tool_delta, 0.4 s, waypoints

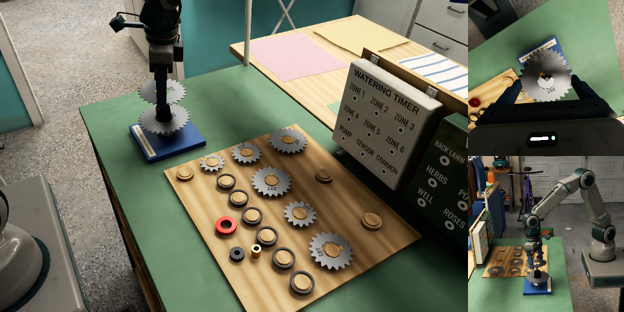R -158 448 724, -11 99 2, -12 -4 99, 102. Base. Camera 1461, 1 67 74, 100 -1 0

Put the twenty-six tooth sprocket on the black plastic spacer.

R499500536500501500492 B500500500
